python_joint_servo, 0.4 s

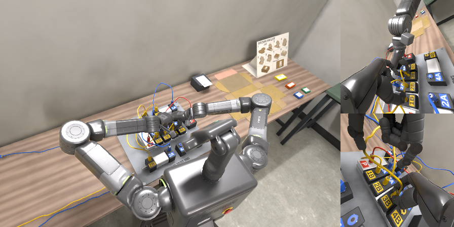R joints 97 49 -109 117 64 -38 45, 443 -91 893, -5 14 -99, 78 63 5, 7, tips 15 35 123, 24 55 124, 6 58 125, -10 43 56, -22 42 51. L joints 113 34 -110 126 57 -39 60, 391 -22 990, 11 -16 -98, -58 79 -19, 44, tips 14 -7 120, 15 -87 121, 6 -43 74, -10 -40 66, -21 -39 60. Torso joints 275. Base. Camera -171 291 1863, 56 -32 -76, -39 -92 10
right.servo_j([1.691, 0.851, -1.904, 2.039, 1.113, -0.658, 0.778])
right.gripper.move(0.007)
right.move_thumb(0.015, 0.035, 0.123)
right.move_index(0.024, 0.055, 0.124)
right.move_middle(0.006, 0.058, 0.125)
right.move_ring(-0.010, 0.043, 0.056)
right.move_little(-0.022, 0.042, 0.051)
left.servo_j([1.967, 0.593, -1.912, 2.207, 0.990, -0.688, 1.043])
left.gripper.move(0.044)
left.move_thumb(0.014, -0.007, 0.120)
left.move_index(0.015, -0.087, 0.121)
left.move_middle(0.006, -0.043, 0.074)
left.move_ring(-0.010, -0.040, 0.066)
left.move_little(-0.021, -0.039, 0.060)
torso.move(0.275)
base.move(0.000, 0.000, 0.000)

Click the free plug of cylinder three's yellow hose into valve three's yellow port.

right.servo_j([1.676, 0.846, -1.914, 2.033, 1.103, -0.657, 0.781])
right.gripper.move(0.000)
right.move_thumb(0.017, 0.055, 0.116)
right.move_index(0.021, 0.046, 0.121)
right.move_middle(0.006, 0.046, 0.119)
right.move_ring(-0.011, 0.043, 0.056)
right.move_little(-0.021, 0.042, 0.051)
left.servo_j([1.968, 0.595, -1.913, 2.204, 0.993, -0.685, 1.038])
left.move_little(-0.021, -0.040, 0.059)
